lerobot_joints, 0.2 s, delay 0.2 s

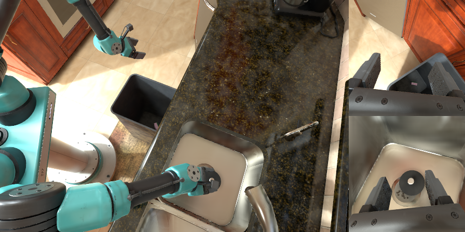R joints 4 54 76 63 -10 100, 838 -280 857, 79 -1 -61, -2 -100 -1, 62. L joints 14 40 121 24 -44 150, 593 419 821, 74 28 -61, 35 -94 0, 88. Camera 680 -308 1634, 6 37 -93, 99 -12 2
{"right_j1.pos": 4.0, "right_j2.pos": 53.9, "right_j3.pos": 75.9, "right_j4.pos": 63.2, "right_j5.pos": -10.3, "right_j6.pos": 99.9, "right_grip.pos": 66, "left_j1.pos": 13.8, "left_j2.pos": 39.9, "left_j3.pos": 121.4, "left_j4.pos": 23.7, "left_j5.pos": -43.7, "left_j6.pos": 149.9, "left_grip.pos": 94}

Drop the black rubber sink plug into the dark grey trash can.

{"right_j1.pos": 4.6, "right_j2.pos": 60.1, "right_j3.pos": 72.4, "right_j4.pos": 65.7, "right_j5.pos": -13.5, "right_j6.pos": 99.1, "right_grip.pos": 66, "left_j1.pos": 13.8, "left_j2.pos": 39.9, "left_j3.pos": 121.4, "left_j4.pos": 23.7, "left_j5.pos": -43.7, "left_j6.pos": 149.9, "left_grip.pos": 94}
